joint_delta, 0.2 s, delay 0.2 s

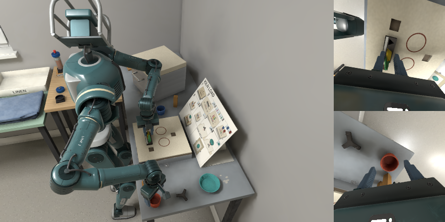R joints 91 113 -115 122 -104 69 -119, 225 -484 75, 1 0 -100, -76 -66 -1, 78. L joints 76 -12 -96 97 76 -89 21, 254 -142 107, 0 1 -100, 100 1 0, 26. Torso joints 476. Base. Camera 176 -957 1038, 16 71 -69, 98 -21 0

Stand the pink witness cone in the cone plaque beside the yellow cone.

R500500500500500500501500 L548559573600560439528500 B500500500
